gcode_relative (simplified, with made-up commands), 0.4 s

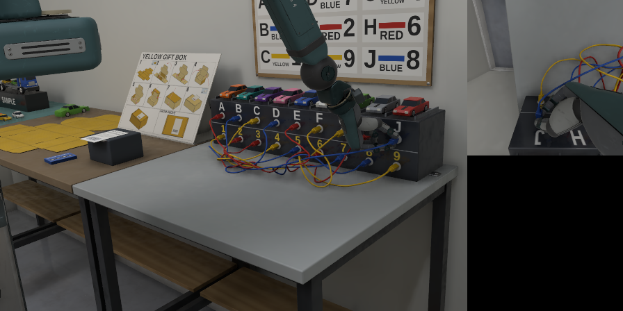R 753 -74 98, 92 -28 -27, -19 29 -94, 0, tips 17 38 124, 19 58 126, 7 45 62. Base. Camera -28 -909 407, 41 87 -28, 89 -44 -7

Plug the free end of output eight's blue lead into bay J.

G91 G1 X8.0 Y1.4 Z1.7 A0.7 B1.5 C0.0 S0.0
M100 (thumb) 2.1 11.5 -7.2
M100 (index) 3.4 -11.3 -7.9
